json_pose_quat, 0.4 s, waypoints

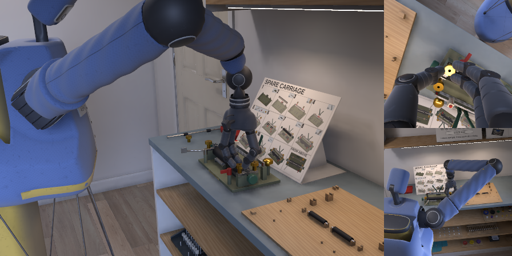R 637 -266 95, 0 0 -100, -63 78 0, 13, tips 0 -18 176, 15 18 177, -15 17 177. Base. Camera 322 -1454 597, 13 94 -30, 99 -15 -5
{"arm": {"position": [0.637, -0.266, 0.095], "rotation": [0.002, -0.333, 0.943, 0.001], "gripper": 0.013, "thumb": [0.000, -0.018, 0.176], "index": [0.015, 0.018, 0.177], "middle": [-0.015, 0.017, 0.177]}, "base": [0.000, 0.000, 0.000]}

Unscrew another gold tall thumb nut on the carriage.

{"arm": {"position": [0.637, -0.265, 0.095], "rotation": [0.004, -0.671, 0.741, 0.000], "gripper": 0.000, "thumb": [0.000, -0.012, 0.174], "index": [0.015, 0.014, 0.176], "middle": [-0.015, 0.013, 0.176]}}
